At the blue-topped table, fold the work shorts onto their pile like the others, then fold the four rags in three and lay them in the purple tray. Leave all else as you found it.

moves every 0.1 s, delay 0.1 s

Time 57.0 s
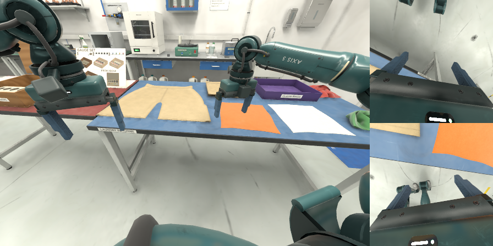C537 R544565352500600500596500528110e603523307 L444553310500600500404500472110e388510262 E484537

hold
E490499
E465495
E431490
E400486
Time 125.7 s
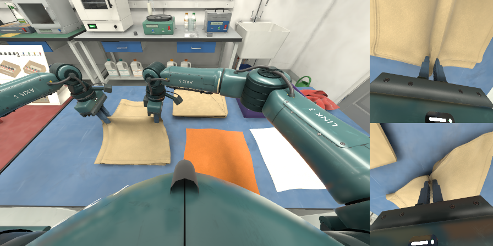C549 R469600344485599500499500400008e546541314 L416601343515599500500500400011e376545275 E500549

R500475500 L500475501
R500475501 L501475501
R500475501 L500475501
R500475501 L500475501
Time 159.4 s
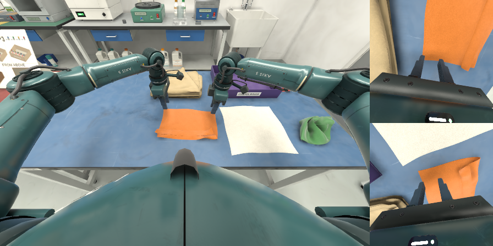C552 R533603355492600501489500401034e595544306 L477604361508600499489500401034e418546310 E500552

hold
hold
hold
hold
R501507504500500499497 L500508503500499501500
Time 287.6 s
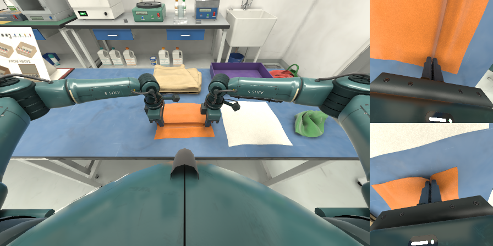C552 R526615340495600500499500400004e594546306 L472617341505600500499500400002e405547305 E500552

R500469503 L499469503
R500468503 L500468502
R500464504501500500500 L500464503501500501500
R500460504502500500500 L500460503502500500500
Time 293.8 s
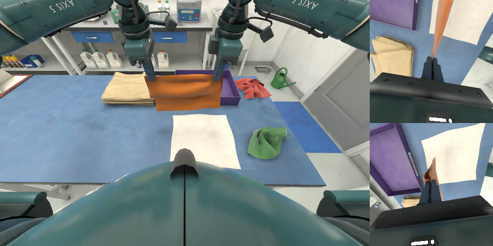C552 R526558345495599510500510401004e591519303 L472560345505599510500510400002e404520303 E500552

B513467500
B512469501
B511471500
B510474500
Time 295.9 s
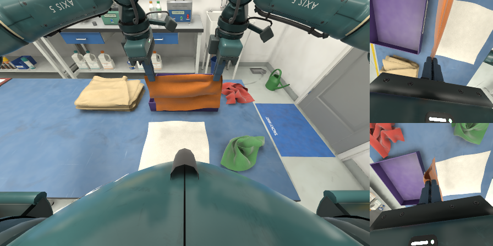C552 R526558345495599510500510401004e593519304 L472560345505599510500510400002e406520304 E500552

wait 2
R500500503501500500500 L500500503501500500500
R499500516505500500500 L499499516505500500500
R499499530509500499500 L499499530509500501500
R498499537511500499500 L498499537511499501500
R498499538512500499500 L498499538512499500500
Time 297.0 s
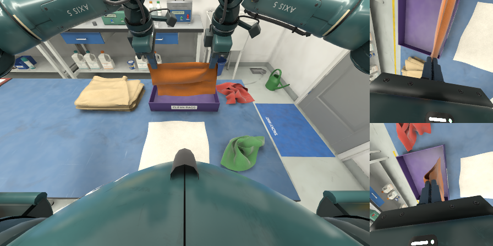C552 R525557368497594533500533406004e587519307 L471559368503594533501533406002e410521306 E500552

R499504532511500500500 L499504532511500500500
R499509527511500500500 L500509527510500500500
R500512524510500500500 L500512524510500500500
R500513522509500500500 L500513522509500500500
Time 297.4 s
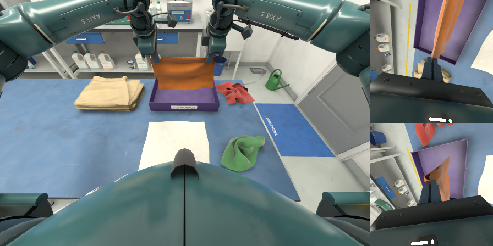C552 R525559381497588548500548412004e584521309 L470561382503588548500548412002e412523307 E500552

R499517515507499500500 L500517514507500500500
R499523506504499500500 L500522507504500500500
R500525502503500500500 L500525503503500500500
R500523502503500500500 L500524502503500499500
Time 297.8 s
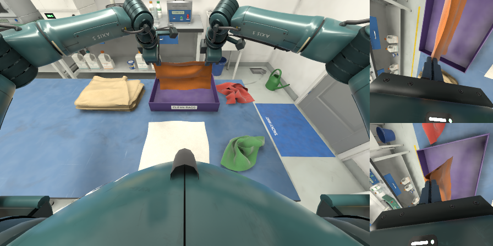C552 R524566388497583556501556417004e584526310 L470568388502583556500556417002e413528308 E500552

R500514502 L500514501
L500505500
R500500500
hold
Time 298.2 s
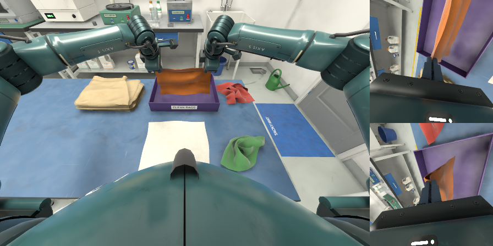C552 R524573389497581558501558419004e585529310 L470575389503581558501558419002e412531308 E500552

hold
hold
hold
hold
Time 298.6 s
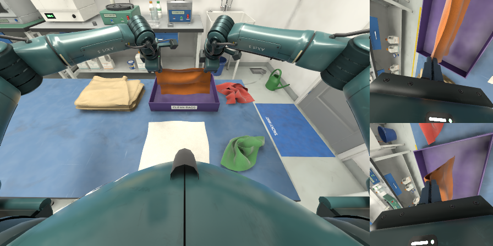C552 R524573389497581558501558419004e585529310 L470575389503581558501558419002e412531308 E500552

hold
hold
hold
hold
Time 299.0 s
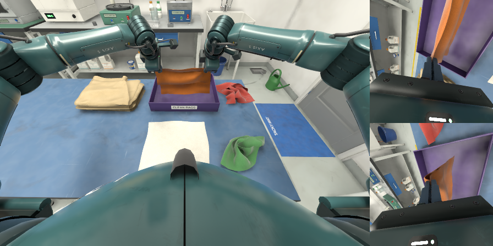C552 R524573389497581558501558419004e585529310 L470575389503581558501558419002e412531308 E500552

hold
hold
hold
hold
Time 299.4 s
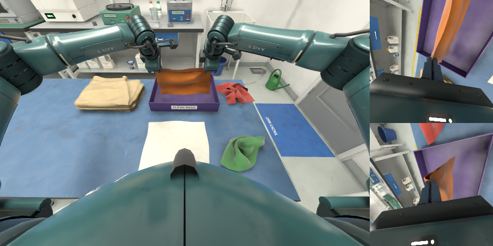C552 R524573389497581558501558419004e585529310 L470575389503581558501558419002e412531308 E500552

R500508504501500500500 L500508505501500500500
R500516508502500500500 L500516509502500500500
R500520510503500500500 L500520510503500500500
R500519510503500500500 L500519511503500500500
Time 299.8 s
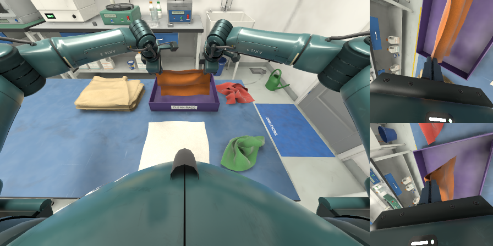C552 R524576390497581559501559419004e584531311 L470578391503581559501559419002e412533309 E500552

R500519513503500500500 L500519514503500500500
R500520517503500500500 L500520517503499500500
R500520519503500500500 L500521519503500500500
R500520519503500500500 L500520519503500500500
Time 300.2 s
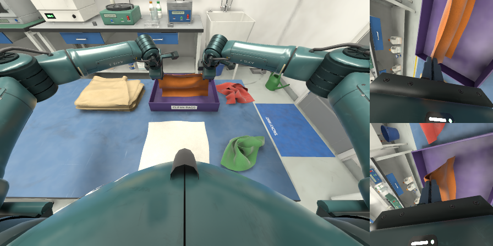C552 R524584396497578562501562422004e581536312 L470586396503578562501562422002e415538310 E500552

R500519519503500500500 L500519519503500500500
R500519519503500500500 L500519519503500500500
R500519519503500500500 L500520519503500500500
R500518518503499500500 L500518518503500500500
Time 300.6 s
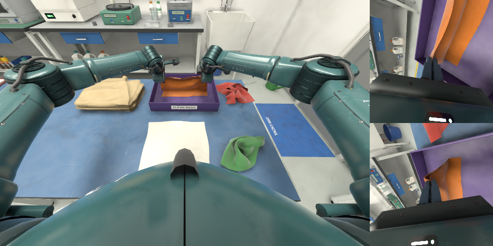C552 R524593405497576565500565424004e575541313 L470595405503576565501565424002e421543312 E500552

R500511511 L500511511
L500503504
R500499499501500500500
R500500499
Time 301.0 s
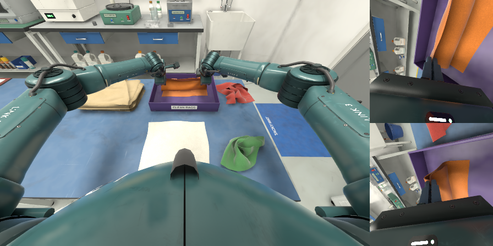C552 R524598409497574567501567426004e571545314 L470600410503574567500567426002e426546312 E500552

hold
hold
hold
R499500501
R498499501
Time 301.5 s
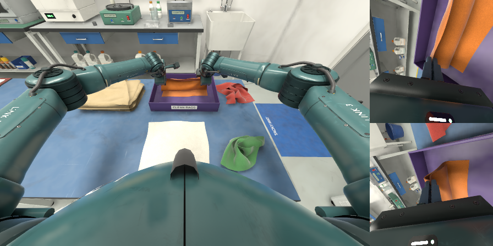C552 R524598409497574567501567426004e572545314 L470600409503574567500567426002e426546312 E500552

hold
hold
hold
R501505489496500500500 L500504490496500500500
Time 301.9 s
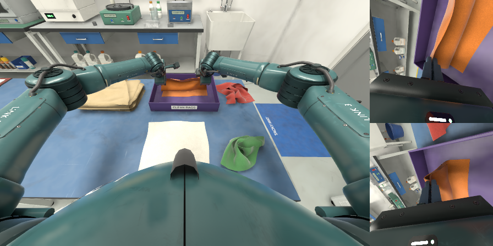C552 R524598410497574567501567426004e571545314 L470600409503574567500567426002e426546312 E500552

R501510479491501500500 L500510479492500500500
R501515474489501500500 L500515475489500500500
R500519476489500500500 L500520476489500500500
R500520482491500500500 L500519482491500500500
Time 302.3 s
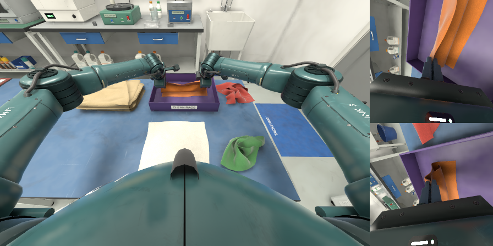C552 R524601403497580560500560420004e574545313 L470603403503580560501560420002e423546312 E500552

R500516488493500500500 L500516488493500500500
R500514491494500500500 L499514492494500500500
R500513493495500500500 L500513493495500500500
R500509495497500500500 L500508495497500500500
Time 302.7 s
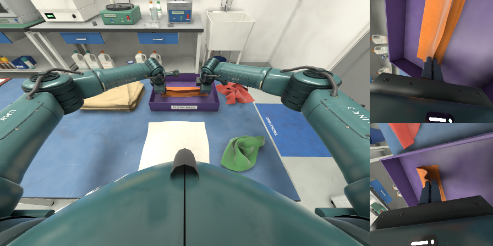C552 R524608396497586550500551414004e574547313 L470611397503586550501550414002e423549311 E500552

L500503498
R500500500499500500500
hold
hold
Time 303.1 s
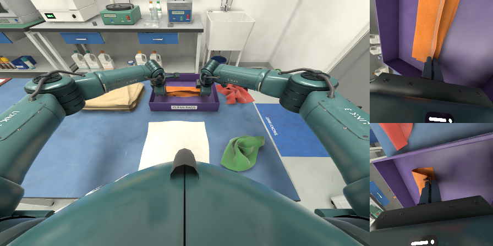C552 R524611395497588548501548412004e574548313 L470613395503588548501548412002e423549311 E500552

hold
R500501496498500500500 L500501496497500500500
R500502492496500500500 L500502492495500500500
R500502491495500500500 L500502491495500500500
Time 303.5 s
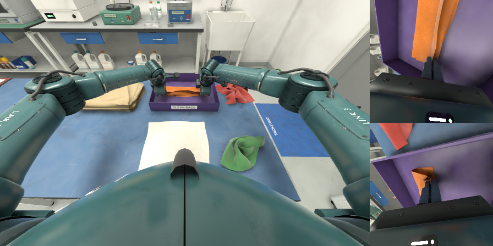C552 R524611395497588547501547412004e573548313 L470613395503588547501547412002e423549311 E500552

R500502491495500500500 L500502491495500500500
R500501494496500500500
hold
hold
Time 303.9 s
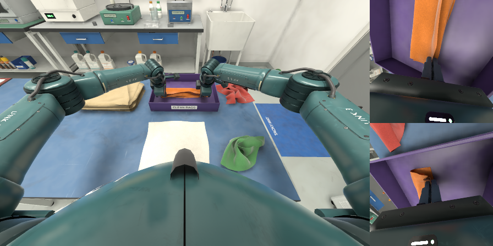C552 R524612391497591541501541409004e574548313 L470614391503591541501541409002e423549311 E500552

hold
hold
R500501500
R501502500 L499501499
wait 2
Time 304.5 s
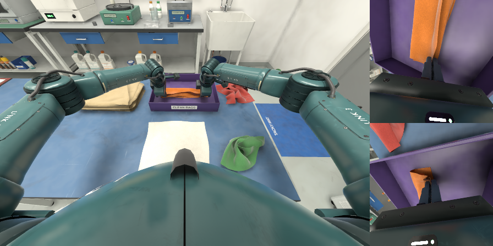C552 R524612391497591541501541409004e574548313 L470614391503591541501541409002e422549311 E500552

hold
R500500500500500500510 L500500500500500500510
R500500500500500500504 L500500500500500500505
L500499500
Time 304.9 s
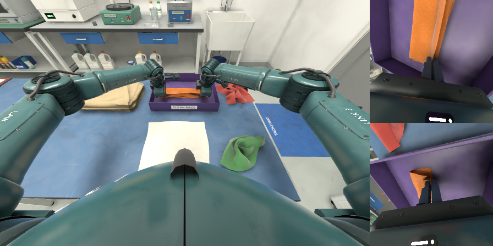C552 R524612391496591541501541409009e574548313 L470614391503591541501541409007e422549311 E500552

hold
R500499500500500500505 L500499500500500500506
hold
hold
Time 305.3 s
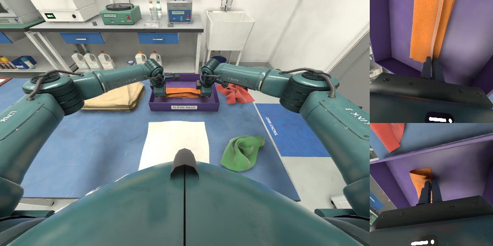C552 R524612391496591541501541409006e574548313 L470613391503591541501541409010e422549311 E500552

hold
R500500500500500500506 L500500500500500500505
hold
R500499499 L500499500
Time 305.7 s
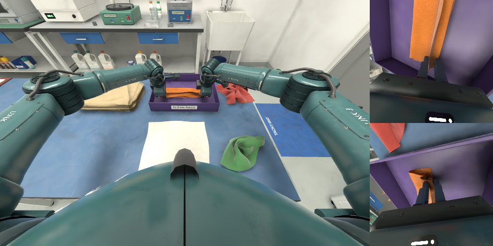C552 R524612391496591541501541409016e574548313 L470613391503591541501541409016e422549311 E500552

R500498497 L500499497
R500498494 L500498493e495495500
R500498491e506494500 L500498491
R500498490 L500497491500500500503
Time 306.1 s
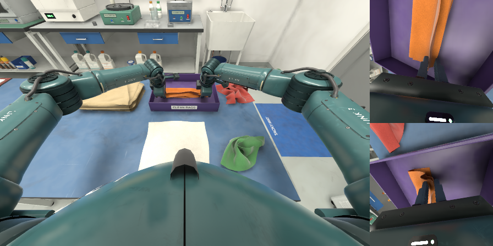C552 R524611390496591541501541409016e575548313 L470613390503591541501541409016e421548311 E500552

R500498491 L500498491
R500498491500500500506 L500498491500500500504
R501489491499500500500 L500489490498500500500
R500477490496500500508 L500476490496500500504
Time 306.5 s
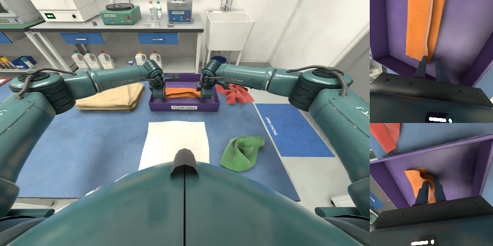C552 R524610386497591541501541409018e579546312 L470612386503591541501541409022e418547310 E500552

R500468490495500500500 L500468490495500500500
R500467490494500500504 L500467490494500500504
R500467491494500500500 L500467491494500500500
R500467491494500500500 L500467491495500500500
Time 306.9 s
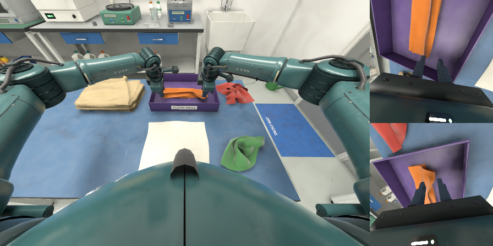C552 R524599381497594535501535406030e581540312 L470600382503594535501535406030e415541310 E500552

R500475493 L500475492496500500500
R500488497498500500500 L500488496
hold
L500501501
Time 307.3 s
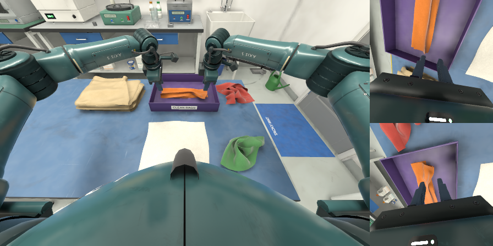C552 R524588379496595530501530405030e582535312 L470590379503595530501530405030e415536310 E500552

L500501500500500500504
R499501493499500500500 L502501502500504502500
R498502482498500500504 L504503504501510504506
R498503475497500500500 L506503506501514506500
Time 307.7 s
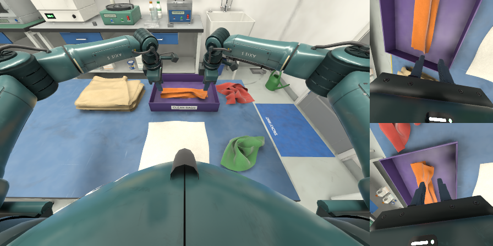C552 R524589378496596529501529404030e582535312 L470591379503595530499530405034e416536310 E500552

R498503473497501500503 L507504506501515506504
R497503472497501500500 L507504506501516506500
R498502472496500500500 L506504506501515506504
R497502473496499500500 L506503506502515506500
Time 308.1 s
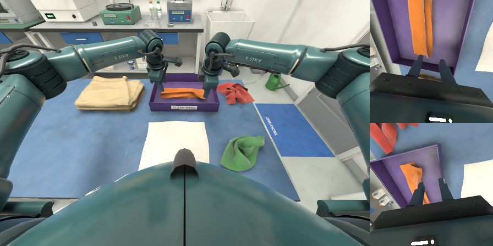C552 R523590368497597526500526403035e586535310 L473592381501595530479530407041e420536312 E500552

R497502473496500500505 L507503506502515506504
R497503472497500501500 L507504506501515505500
R498503473497500501500 L506504506501515505504
R498503473496500500500 L506504506501515506500
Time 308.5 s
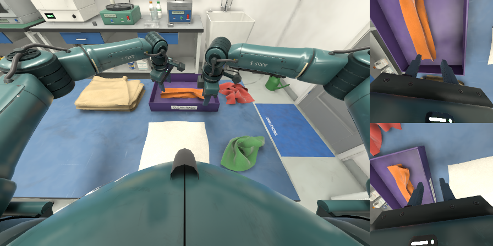C552 R522591355496598521501521402040e590535308 L476593384500595532453528416049e424537313 E500552

R497502473496500500503 L506504506501515506504
R497502473496500500500 L507504506501515506500
R497502472496500500500 L507503506502515506504
R497503472497500500500e503497498 L507503506502515505500
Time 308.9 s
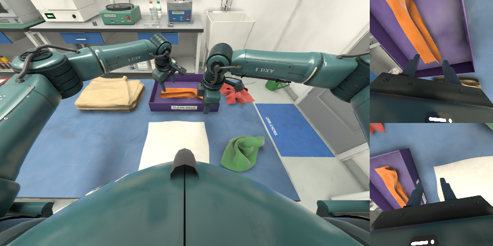C552 R521592343496599516501516401043e593535307 L478595387499594533433524429057e428537314 E500552

R497503473497500500504 L506503506501515505503
R498502473496500500500 L506503506501515506500
R498501473496500501500 L507503506501515506504
R497502472497500501500 L507504506501515506500
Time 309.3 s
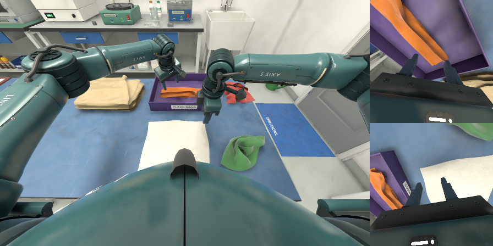C552 R520592331496599511501511401047e595534306 L481595389499594535417519447064e432537314 E500552

R497503473497500500505 L507504507501515506504
R497503473496500500500 L506504506502515506500
R497502473496500500500 L507503506502515505504
R497502472497500500500 L506503506501515505500
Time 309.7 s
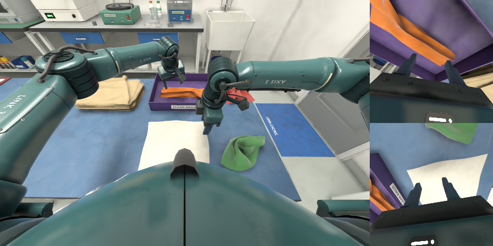C552 R519593320495600507500507400052e595535306 L484597392499593537406512467072e437538315 E500552

R498502472497500500503 L507504506501515506504
R498503473496500500500 L507504506501515506500
R497502473496500501500 L506504506502515506500
R498502480 L504509505501511504500
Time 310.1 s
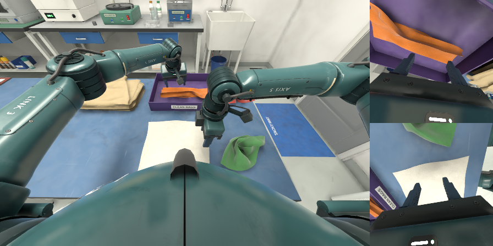C552 R518594310495600503500503400055e595536306 L486599394499593538401505486080e441539315 E500552

R499501490499500500500 L502518502500505502500
L501524500
L500526500
L500520497
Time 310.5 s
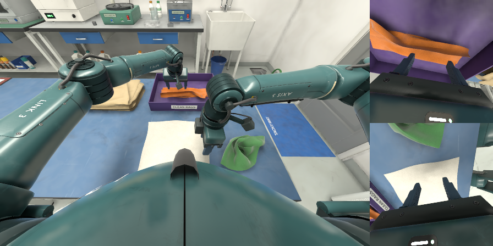C552 R517594303495600500500500400055e595537306 L488605396500592539400500499080e444543315 E500552

L500510493
L500504490
L499502489
L500502489
